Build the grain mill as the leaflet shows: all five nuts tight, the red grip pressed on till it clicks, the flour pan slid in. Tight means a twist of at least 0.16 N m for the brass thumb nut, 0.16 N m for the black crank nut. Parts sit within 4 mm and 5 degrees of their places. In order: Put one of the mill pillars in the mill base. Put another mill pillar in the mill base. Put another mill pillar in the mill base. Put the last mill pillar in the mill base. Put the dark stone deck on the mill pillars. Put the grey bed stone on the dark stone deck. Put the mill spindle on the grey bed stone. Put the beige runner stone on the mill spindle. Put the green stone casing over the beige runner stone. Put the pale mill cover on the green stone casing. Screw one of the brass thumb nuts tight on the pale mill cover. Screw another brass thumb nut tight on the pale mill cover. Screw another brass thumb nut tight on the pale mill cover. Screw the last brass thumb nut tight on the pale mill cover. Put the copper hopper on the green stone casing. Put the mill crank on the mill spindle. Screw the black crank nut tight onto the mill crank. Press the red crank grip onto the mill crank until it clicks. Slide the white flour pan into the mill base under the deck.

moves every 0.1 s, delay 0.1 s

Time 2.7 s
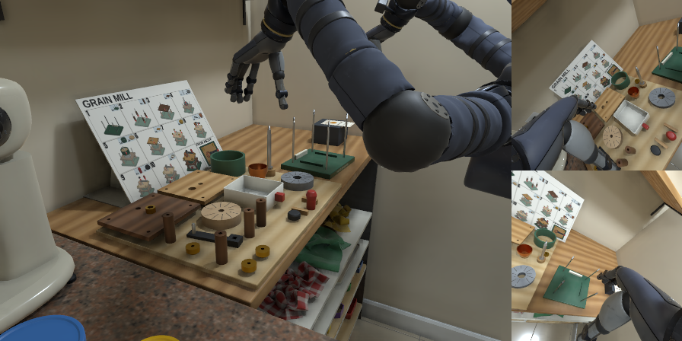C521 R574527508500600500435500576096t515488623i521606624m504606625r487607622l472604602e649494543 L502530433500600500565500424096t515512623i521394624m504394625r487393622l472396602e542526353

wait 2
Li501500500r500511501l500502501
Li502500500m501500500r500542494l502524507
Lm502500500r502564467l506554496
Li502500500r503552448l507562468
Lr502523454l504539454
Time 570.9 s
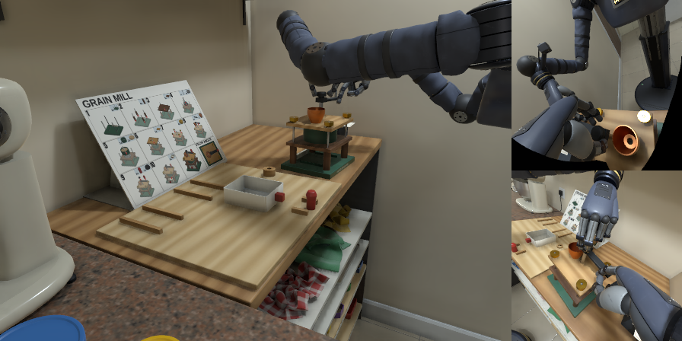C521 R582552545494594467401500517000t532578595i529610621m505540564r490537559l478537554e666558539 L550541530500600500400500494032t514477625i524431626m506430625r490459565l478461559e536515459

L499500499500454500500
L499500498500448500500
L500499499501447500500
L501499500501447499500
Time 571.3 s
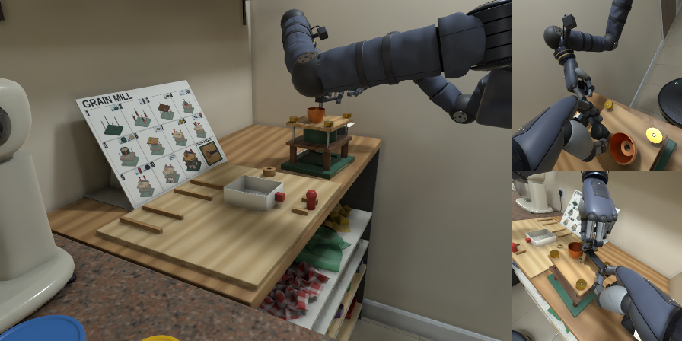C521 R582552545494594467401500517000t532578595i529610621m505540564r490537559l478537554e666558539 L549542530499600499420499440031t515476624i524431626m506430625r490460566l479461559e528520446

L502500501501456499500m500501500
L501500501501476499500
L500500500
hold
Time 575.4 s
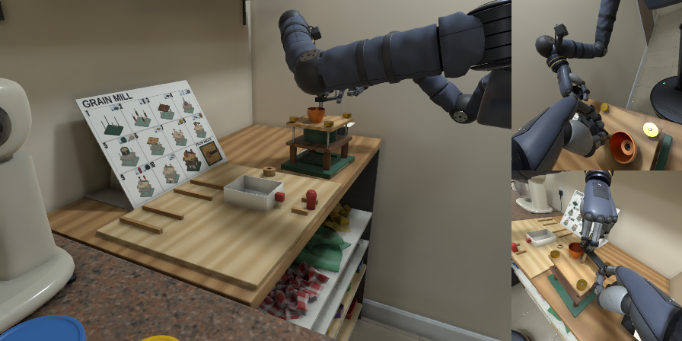C521 R582552545494594467401500517000t532578595i529610621m505540564r490537559l478537554e666558539 L550542530500600500408500462011t517466623i523445623m507434625r490457556l478458551e531519451

Lt500503500i500496501m499498500
Lt499504500i500496501m500497500
Lt498505500i500492501m500496500r500501501l500501501
Lt497506501i500489501r500501502
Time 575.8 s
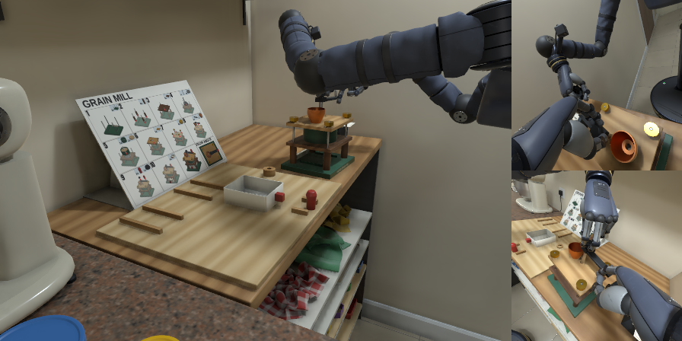C521 R582552545494594467401500517000t532578595i529610621m505540564r490537559l478537554e666558539 L550541530500600500408500462020t518470623i523440624m506430625r490457556l478458551e531519451

Lt497507501i500490501m500499500r500502506l501502505
Lt498504501i500495501m500501500r500501504l501501504
hold
L500500500500498500500r500502503l501501503
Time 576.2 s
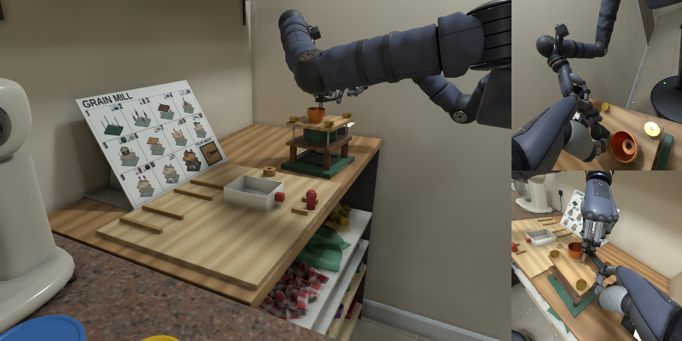C521 R582552545494594467401500517000t532578595i529610621m505540564r490537559l478537554e666558539 L550541531500600500408500461032t515477624i523430625m506429625r490459561l479460555e531519451

L499500500500493500500r500502503
L499500501500489500500r500501503l500501503
L499500501500488500500i500499500
L499500501500488500500r500499501
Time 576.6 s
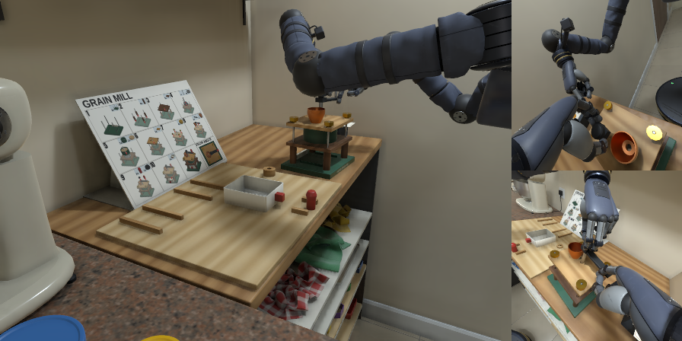C521 R582552545494594467401500517000t532578595i529610621m505540564r490537559l478537554e666558539 L549541531500600500412500453032t515477624i523430626m506429625r490461564l479461558e530519449

L499500501501488500500r500499501l500499501
L499500502501487500500r500499501e495501490
L499500502500487500500r500500501
L499500501500488500500
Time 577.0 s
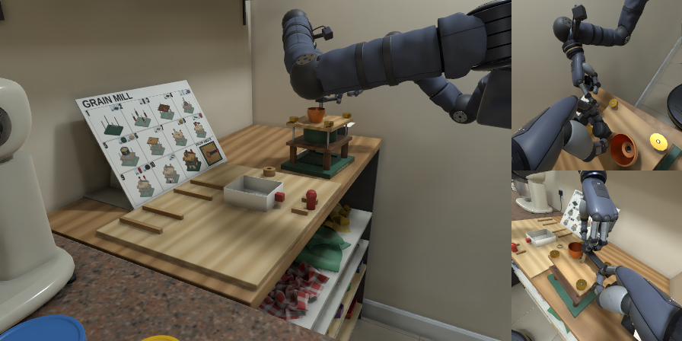C521 R582552545494594467401500517000t532578595i529610621m505540564r490537559l478537554e666558539 L549542532499600500424500435033t515477624i523429626m506429625r490460565l479461559e528520445

L500500500500489500500
L500500499500489500500
L500500500500489500500
L500500500500489500500
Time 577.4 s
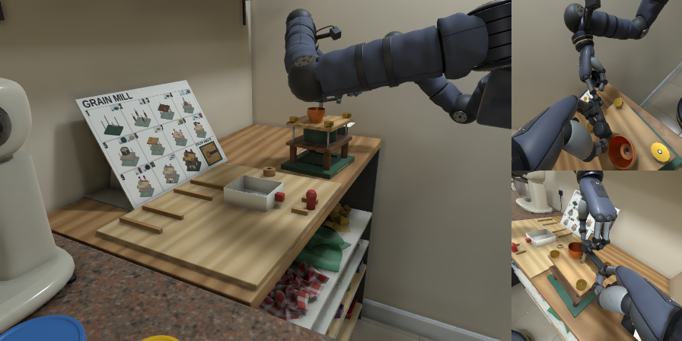C521 R582552545494594467401500517000t532578595i529610621m505540564r490537559l478537554e666558539 L549542532500600500436500423033t515477624i523429626m506429625r491460566l479461559e527521442

L500499499500489500500
L500499499500489500500
L500500500501490500500
L500500500501491500500
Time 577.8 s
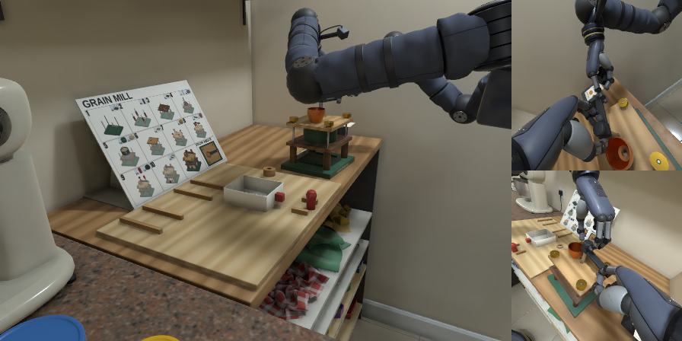C521 R582552545494594467401500517000t532578595i529610621m505540564r490537559l478537554e666558539 L549541532500600500449500414033t515477624i523429626m506429625r491460566l479461559e526522440

L500500499500495500500
L500500500
hold
Lt500494500i500507500m501506500
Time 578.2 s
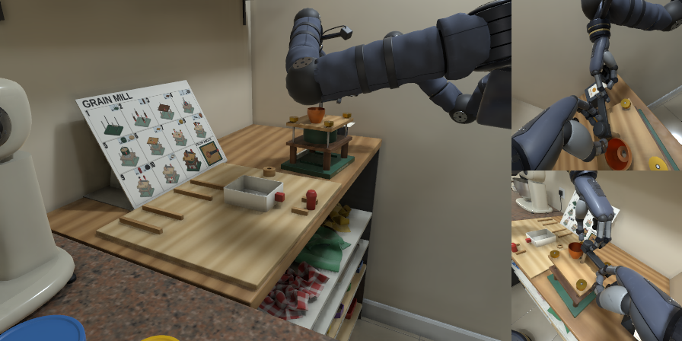C521 R582552545494594467401500517000t532578595i529610621m505540564r490537559l478537554e666558539 L549542532500600500455500411033t515477624i523429626m506429625r491460566l479461559e526522438

Lt500495500i500505500m501504500
Lt501487497i500507498m500506498r500499499l500500499
Lt500498499i500503499m500501499r499500500l500501500
Lt502484495i499510497m499508497r500500499l500500499
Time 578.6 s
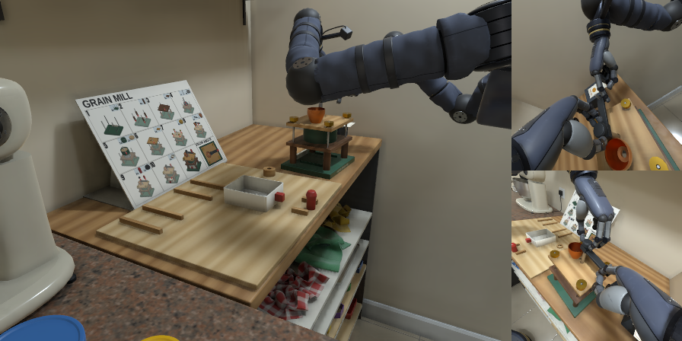C521 R582552545494594467401500517000t532578595i529610621m505540564r490537559l478537554e666558539 L549542532500600500455500411024t515472624i524433625m506433625r491460565l479461559e526522438

Lt503471489i498517495m499515494r500500497l501500497
Lt504464484i497520493m499518492
Lm500517493r500500497
Lt504465484r500500497l501500498
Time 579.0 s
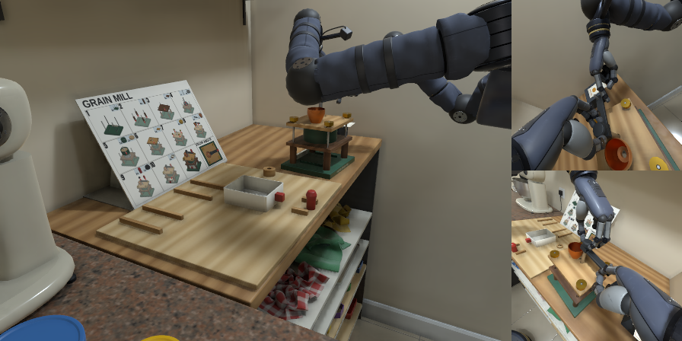C521 R582552545494594467401500517000t532578595i529610621m505540564r490537559l478537554e666558539 L549542532500600500455500411020t515471623i524436625m506435624r490460562l479461556e526522438

Ll500500498
Lr500500497l500500498
Lr500500497l500500498
hold
Lr499499498l500499498
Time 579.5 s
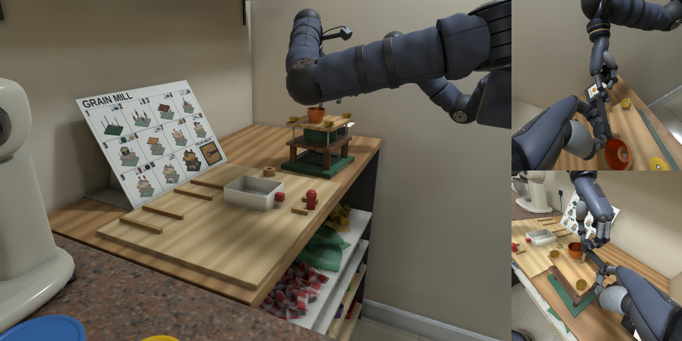C521 R582552545494594467401500517000t532578595i529610621m505540564r490537559l478537554e666558539 L549542532500600500455500411020t515470623i524435625m507435624r491460559l479461554e526522438

hold
L500499499
Lr500499499l500499499
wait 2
L501499499500505500500r500498499l500499499
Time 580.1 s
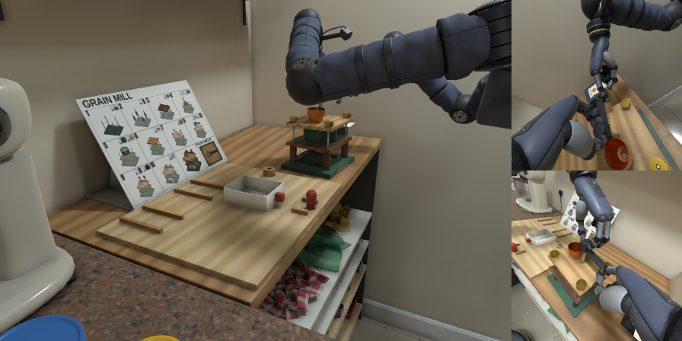C521 R582552545494594467401500517000t532578595i529610621m505540564r490537559l478537554e666558539 L549542532500600500455500411020t515470623i524435625m507435624r490459556l478459551e526522438

L501499499500511500500
L500499500499513500500
L500499500499512500500
L501499500500507500500
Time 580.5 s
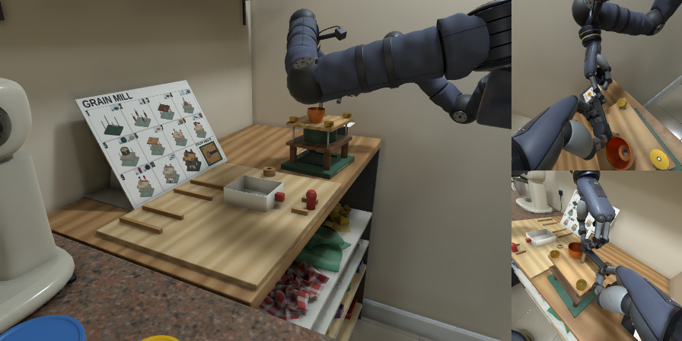C521 R582552545494594467401500517000t532578595i529609621m505540564r490537559l478537554e666558539 L549542532500600500442500418020t517470623i523435625m507435624r490457556l478458550e526522440

hold
Ri500501500 Lt500465484
hold
L500499500500501500500
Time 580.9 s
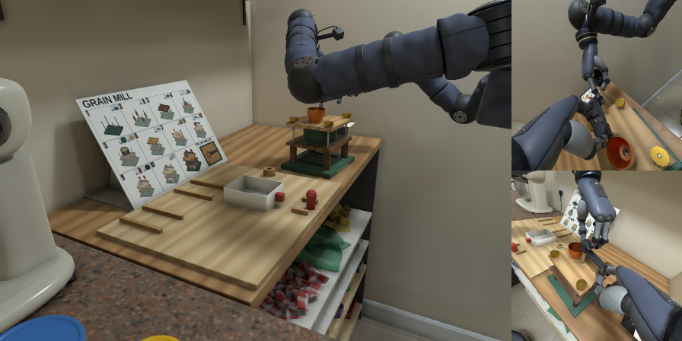C521 R582552545494594467401500517000t532578595i529609621m505540564r490537559l478537554e666558539 L549542532500600500439500421020t518471624i523435625m507436624r490457556l478458550e527522441

L500499500500506500500
Ri500502500 L500499500500511500500
Ri499502499 L501499500500513500500
L501499500500512500500t498465484
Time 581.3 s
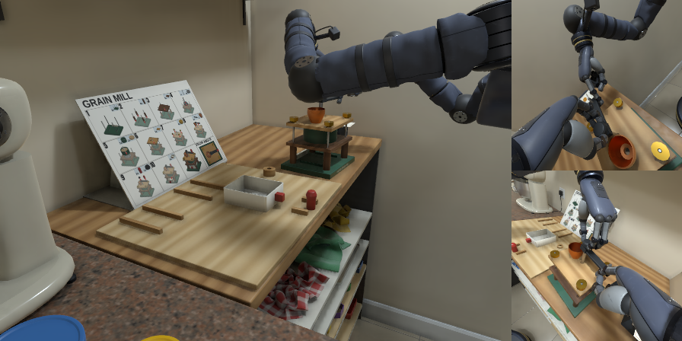C521 R582552545494594467401500516000t532578595i530609622m505540564r490537559l478537554e666558539 L549542532500600500431500427020t519471624i523435625m507436624r490457556l478458550e527522443

Ri499503499 L501499500500508500500
Ri499503499
hold
Lt496465484m499515493
Ri499503498 L501499499500502500500
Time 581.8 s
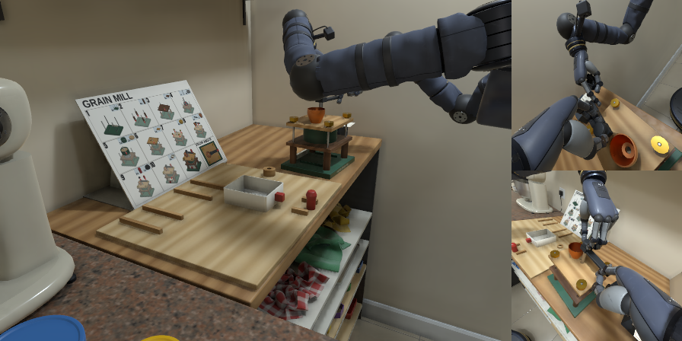C521 R582552545494594467401500516000t532578595i529609622m505540564r490537559l478537554e666558539 L549542532500600500425500434020t519471624i523435625m507436624r490457556l478458550e528521445

L501499499500506500500
L501499500500511500500
L501499500500513500500t495465484
L501499500500512500500e503494508
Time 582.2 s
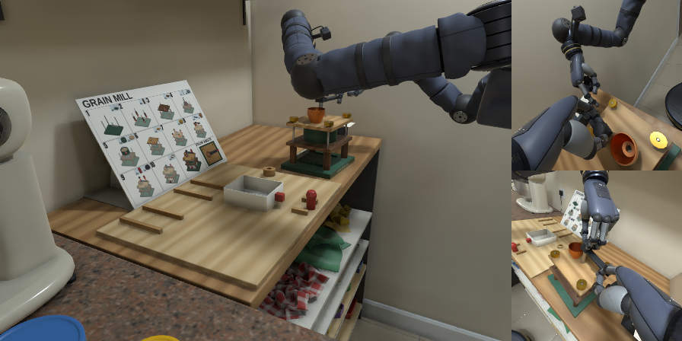C521 R582552545494594467401500516000t532578595i529609621m505540564r490537559l478537554e666558539 L549542532500600500419500442020t519470624i523435625m506436624r490457556l478458550e529520447

L501499500500508500500
hold
Lt494466484
hold
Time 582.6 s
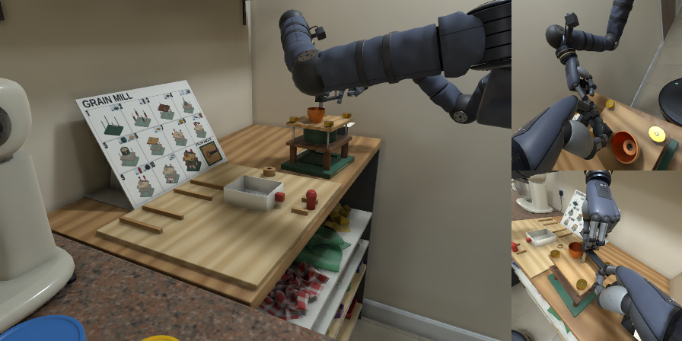C521 R582552545494594467401500516000t532578595i529609621m505540564r490537559l478537554e667558539 L549542532500600500414500449020t518470624i523435625m506436624r490457556l478458550e530519449

L501499499
L501499498
L502499496t493466484
L502499495
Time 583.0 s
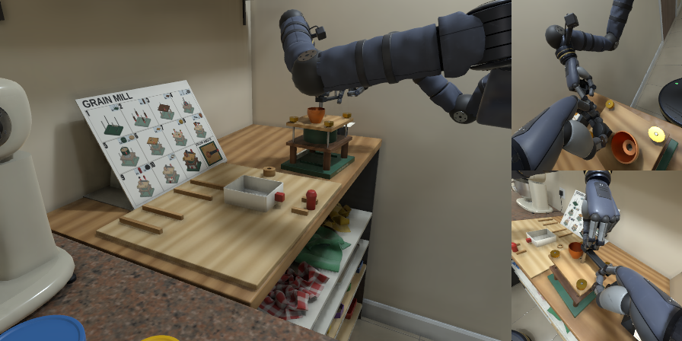C521 R582552545494594467401500516000t532578595i529609621m505540564r490537559l478537554e667558539 L549542531500600500414500449020t517470623i523436625m506436625r490457556l478458550e530519449

Ri499503499 L502499495t498474490i499514496m500512495
L501499497t499491498i500505499m500505499
Lt501501500i500499500m500500499
Ri498503499 L500499499500501500500t500502500i499498500m500498500
